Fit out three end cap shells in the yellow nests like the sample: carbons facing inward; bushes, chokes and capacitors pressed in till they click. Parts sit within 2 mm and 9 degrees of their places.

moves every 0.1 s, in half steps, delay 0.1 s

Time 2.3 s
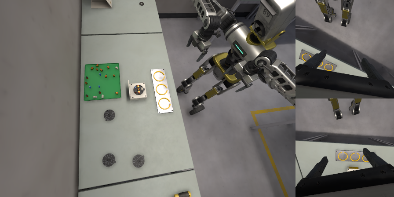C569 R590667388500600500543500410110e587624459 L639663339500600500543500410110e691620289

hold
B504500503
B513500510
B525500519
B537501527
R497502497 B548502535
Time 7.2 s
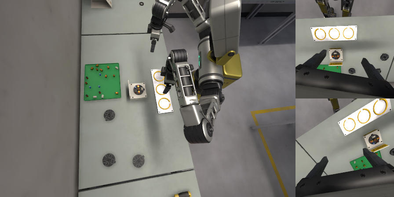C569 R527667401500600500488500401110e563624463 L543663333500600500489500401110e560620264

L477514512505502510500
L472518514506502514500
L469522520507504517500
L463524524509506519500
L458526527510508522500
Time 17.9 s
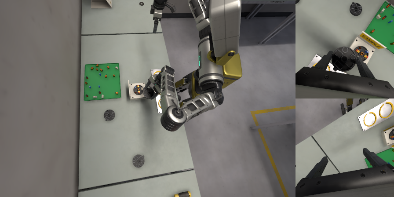C569 R532667438500600500488500401110e583634484 L529707338463590478448500586074e538631287

L593528571501486498500
L587550558501486498500
L561564538501490498500
L536568520501494498500
L515554507
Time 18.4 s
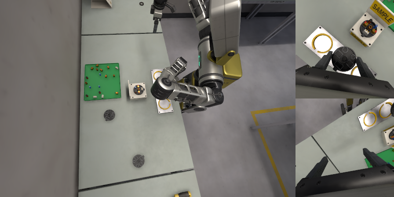C569 R532667439500600500488500401110e583634484 L551718354466590474439500579074e531640316

L506532502
L502514501
hold
hold
L499512502501498498500
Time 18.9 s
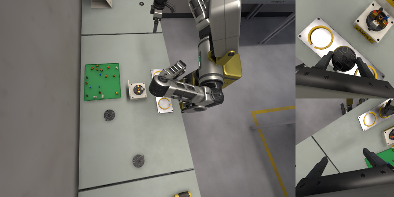C569 R532667438500600500488500401110e583634484 L552725354467591474439500579074e530643318

L497522501
L498524499
L500524500e497530503
L502520501e496532499
L500514500e498520499
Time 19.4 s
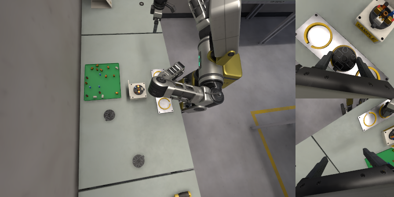C569 R532667438500600500488500401110e583634484 L552730354468591473438501578074e529649318

L500510500e498512499
L500508500e498508499
L500506500e500510500
Le500504500
hold
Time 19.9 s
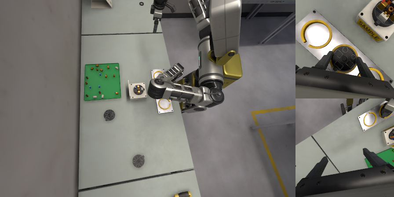C569 R532667438500600500488500401110e583634484 L552733354467591474438500578074e529652318

L498500499500500500500
L500500500500500500510
L500500500
hold
hold
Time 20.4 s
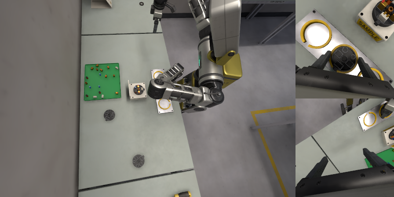C569 R532667438500600500488500401110e583634485 L552733354467591474438500578084e529651318

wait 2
L500484500
L499466497
L488442486
L475422471500500500512
L457422449
